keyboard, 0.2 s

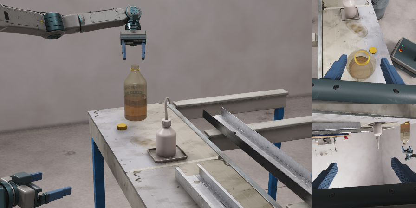R -272 661 1205, 65 17 74, -75 0 66, 110. L -93 567 2143, 5 71 -71, -100 0 -7, 68. Camera 1771, 0 34 94, 100 0 0

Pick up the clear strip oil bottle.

L> d3 f12 s10
